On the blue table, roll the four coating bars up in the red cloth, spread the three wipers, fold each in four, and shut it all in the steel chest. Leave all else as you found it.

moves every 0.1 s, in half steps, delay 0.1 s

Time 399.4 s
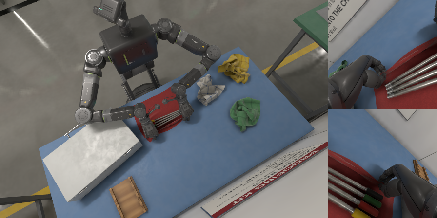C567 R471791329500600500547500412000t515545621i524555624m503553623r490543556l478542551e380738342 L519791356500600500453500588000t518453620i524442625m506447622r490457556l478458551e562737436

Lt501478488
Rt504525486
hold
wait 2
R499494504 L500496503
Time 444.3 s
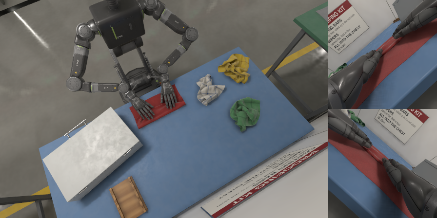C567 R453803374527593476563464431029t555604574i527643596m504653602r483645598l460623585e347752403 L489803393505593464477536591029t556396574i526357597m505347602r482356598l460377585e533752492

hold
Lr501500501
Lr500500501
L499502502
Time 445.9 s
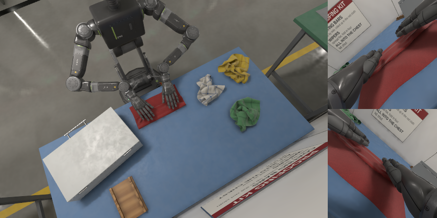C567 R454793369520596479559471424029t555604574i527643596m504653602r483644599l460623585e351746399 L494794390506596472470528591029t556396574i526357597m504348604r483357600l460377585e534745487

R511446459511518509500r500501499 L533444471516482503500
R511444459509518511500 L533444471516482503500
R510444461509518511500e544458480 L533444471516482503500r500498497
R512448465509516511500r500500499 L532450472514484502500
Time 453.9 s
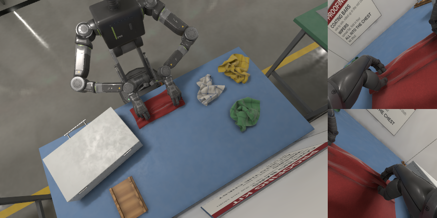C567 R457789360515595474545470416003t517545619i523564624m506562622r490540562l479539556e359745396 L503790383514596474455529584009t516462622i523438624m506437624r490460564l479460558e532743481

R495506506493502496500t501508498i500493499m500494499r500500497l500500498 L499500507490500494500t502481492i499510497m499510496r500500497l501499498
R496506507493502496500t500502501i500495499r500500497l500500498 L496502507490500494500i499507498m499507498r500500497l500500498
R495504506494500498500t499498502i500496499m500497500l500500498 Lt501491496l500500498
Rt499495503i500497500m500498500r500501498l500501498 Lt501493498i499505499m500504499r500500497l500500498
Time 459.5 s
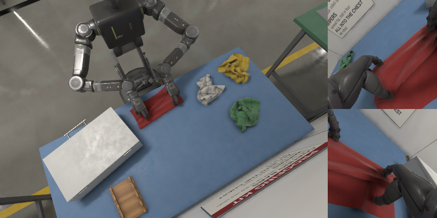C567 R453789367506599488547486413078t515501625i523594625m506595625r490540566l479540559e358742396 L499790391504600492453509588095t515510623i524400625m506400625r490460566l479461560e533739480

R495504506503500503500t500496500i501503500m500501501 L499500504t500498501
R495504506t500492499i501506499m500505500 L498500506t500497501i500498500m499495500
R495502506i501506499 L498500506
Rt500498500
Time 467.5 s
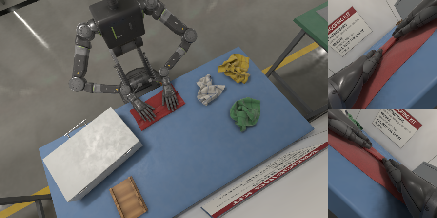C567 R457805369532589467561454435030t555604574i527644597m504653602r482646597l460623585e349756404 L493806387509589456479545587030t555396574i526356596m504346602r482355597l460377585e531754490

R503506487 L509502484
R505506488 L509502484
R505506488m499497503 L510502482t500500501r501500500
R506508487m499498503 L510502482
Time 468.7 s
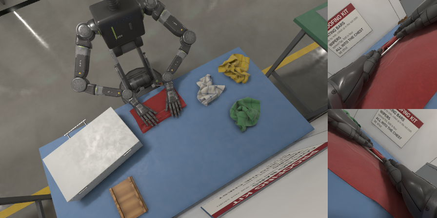C567 R461805361531589467561454435029t555604574i527644596m504652603r482645597l460623585e354754402 L499806377508589456479545587029t555395573i527356596m504347602r483356598l460377585e529752484

R505506488 L509504484t501502503e495492485
R505506488m500499501 L509504484
R504506490r500496505 L509506487t499501503
R502506494 L508506491
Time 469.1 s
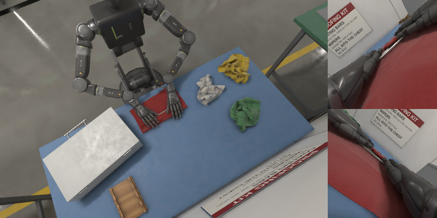C567 R462806359531589467561455435029t555604574i527644596m504652604r482645598l460623585e356754401 L500806373508589456479545587029t556396574i527356597m504347602r483356598l460377585e528751482

Rm501500500 Lt500502503
Rr501495505 Lt501503503
Rm500501499 Lt501502503
hold
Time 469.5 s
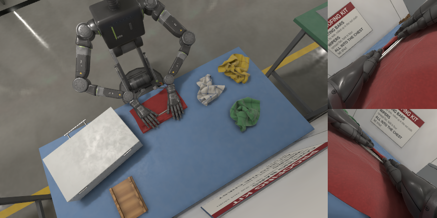C567 R462806358531589467561455435029t555604574i527644596m505652603r482644598l460623585e356754401 L501806373508589456479545587030t556396574i527356597m504347602r483356598l460377585e528751482

Rm500501499r500496504
Rm500501499
hold
Rr500497503l499500500 Lt501502502
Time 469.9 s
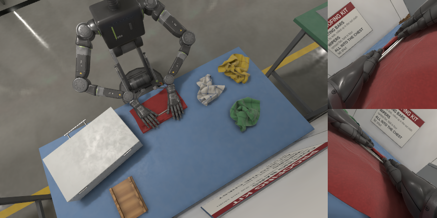C567 R462806358531589467561455435030t555604574i527644596m504653602r482644598l460623585e356754401 L501806373508589456479545587030t556396574i527356597m504347602r483356598l460377585e528751482

R497504503i500499501
R499500507505500504500 Lt501502502
R499494510507500504500l500500501 L499506502
R500490513507500504500 Lt500502503
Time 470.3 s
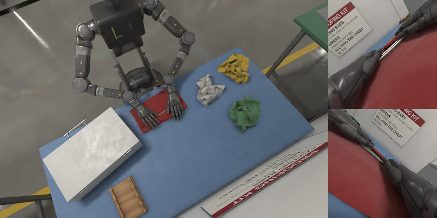C567 R462805359530590469561457434030t555604574i527644596m504653602r482644598l460623585e356753401 L501806372508589456479545587030t556396574i527356597m504347602r483356598l460377585e528751482

R500486513507500504500
R500486513507500504500r500498502l500501499
R500486513506500502500
R498492509503500503500r500500501
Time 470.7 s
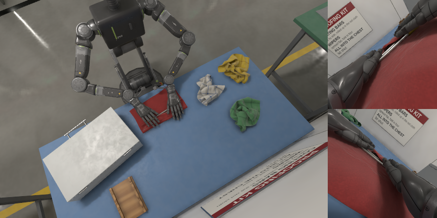C567 R462803362528592473562461432029t555604574i527643597m504653602r482642600l460624584e356750399 L501806372508589456479545587030t555396574i527356597m504347602r483356598l460377585e528751482

R499498507
R498502506r501500500
R496504507r501500500
R496504507r501500500
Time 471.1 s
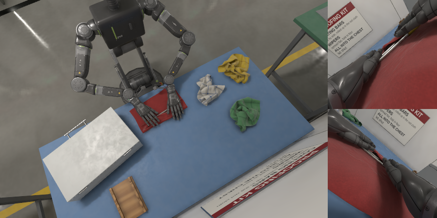C567 R462803363528592474563462432029t555604574i527643597m504653602r482645598l460624584e356750399 L501806372508589456479545587030t555396574i527356597m504347602r483356598l460377585e528751482

R496504507
R495502509
R494502513
R494500513r501497504
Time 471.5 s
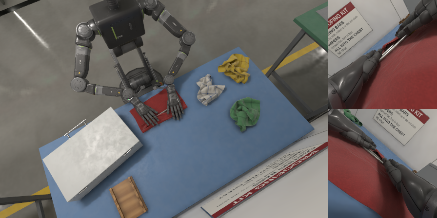C567 R461804364528592473563462432030t555604574i527643597m504654601r482647595l460624584e355751400 L501806372508589456479545587030t556396574i527356597m504347602r483356598l460377585e528751482

R494500513r501496504e493496499 Lt500502503
R494500513e493496499 Lt499502503
R494502513m500499502r501496504e494498500 Lt498501503
R494502513 Lt497501503
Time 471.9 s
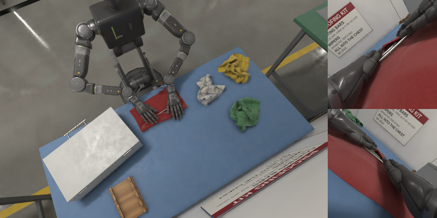C567 R460804367528592473563461432030t555604574i527643597m504655601r483645597l460624584e353751400 L501806372508589456479545587030t555397574i527356597m504347602r483356598l460377585e528751482

R494502513m500498502 Lt495500503
R493500515m500499500 Lt496500503
R493500515m500499501r500496504
R494502513m500498502 Lt499501502
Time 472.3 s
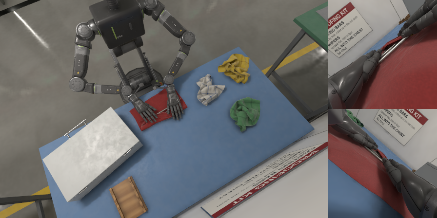C567 R458804369528592473563461432030t555604574i527643597m505654601r483646596l460624584e352751401 L501806372508589456479545587029t552395575i527356597m504347602r483356598l460377585e528751481

R495502512m500499501r500496505 Lt498501502
R495502509 Lt499501502
hold
Rr501495505
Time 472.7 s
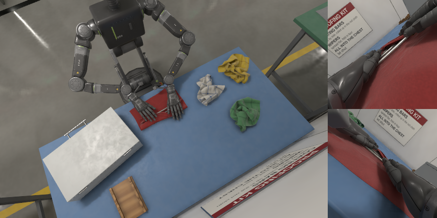C567 R457803371528592473563461432030t555604574i527643597m504654601r482646597l460624584e351752401 L500806372508589456479545587029t551395575i527356597m504347602r483356598l460377585e528751482

hold
Rm500498502r500495505 Lt500501501
L503504503
Rm500498502 L503496503
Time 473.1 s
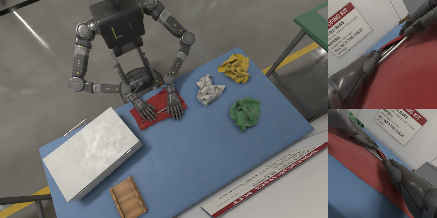C567 R457803371528592473563461433029t555604574i527643597m505654601r482645597l460624584e351752401 L501806373508589456479545587029t551395574i527356597m504347602r483356598l460377585e528751482

Rr500495505 L499484504
R500506500500500500500m500498503 L493482515t498500501
R498508499498500499500 L485486529t500499500
R497508500498500499500r500496506 L479494540t504500499
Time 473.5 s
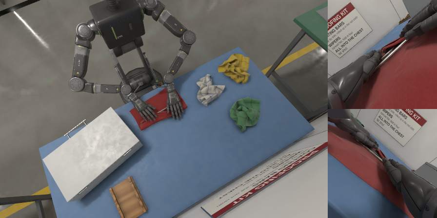C567 R458804370529591471562459433029t555604574i527643597m504654602r482645597l460624584e351752402 L499804375509590457479544587029t551396576i527356597m504347602r483356598l460377585e530750483

R496510499498500499500 L478496541e511502518
R497510497497500497500 L479498540
R498510496497500497500 L480498538
R497510497r500495505 L486500525
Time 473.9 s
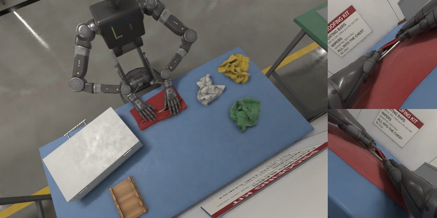C567 R458805370532589468561455435029t555604574i527643597m505654602r483645598l460624584e350755403 L495804383509590457479544587030t555396575i527356597m504347602r483356598l460377585e532751487

R497508500502502501500m499498502r499495504 L492504512
Rr499495504 L499508502
Rr499494505 L500510500
R497510500r499494504 L500510500
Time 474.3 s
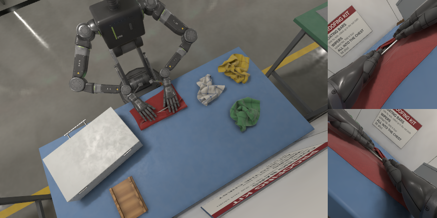C567 R458805369532589467561454436029t555604574i527643597m504653603r483644599l460624584e350755403 L494805385509590457479544587030t555396575i527356597m504347602r483356598l460377585e532752488

L499508502
Rr498497501 L499506502
Li500501501
Lm500501501
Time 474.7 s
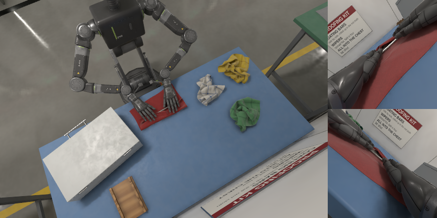C567 R457805369532589467561454435030t555604574i527643597m504654601r482645596l460624584e350755403 L494806385509589456479545587030t555396575i527355596m504346601r483354596l460377585e531753488

Rr499496504 Li500502502r499501502
Rm500497504
R500506497r499496505 L500502500m500502502r500502502
R504506490 L501504496r500501500
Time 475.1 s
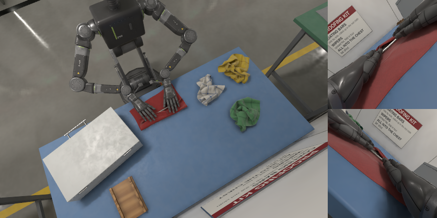C567 R458805369532589467561454435030t555604574i527644596m504655601r482645596l460624584e350755403 L494806385509589456479545587030t555396575i527356596m504346601r482354597l460377585e531753488

R507506485i500500501r499495506 L504504493i500502503r500501501
R507506482m501496504 L505504491r500502502
R509504484r500495506 L505502491
R507504485m500497503 L505502491i500503503m501501502
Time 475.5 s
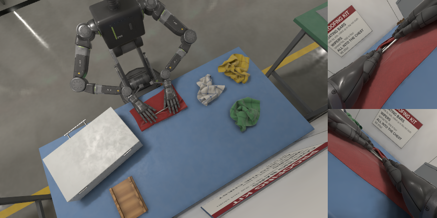C567 R459805366532589467561454435030t555604574i527644596m505654602r481644597l460624584e352755403 L495806383509589456479545587030t555396575i527356596m504347602r482355597l460377585e531753487

R509506484m500497504r501494507 L505502491r500502502
R507506482r501495506 L508504491
R507508482r501495506e515490492 L508504491
R509508484m499497503 L506504490m500501500
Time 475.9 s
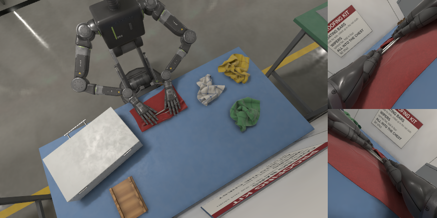C567 R461805363532589467561454435030t555604574i527644597m505653602r482645597l460624584e354755402 L496806381509589456479545587029t555396575i527356596m505347603r482356598l460377585e530753487

R509508484 L506504490i499503503
R507508485m499497503 L505506491r500499499e498492487
R507506485r501495506 L507504492i499504504m500499499
R507506485i500499500m499498502 L507504492i499504505
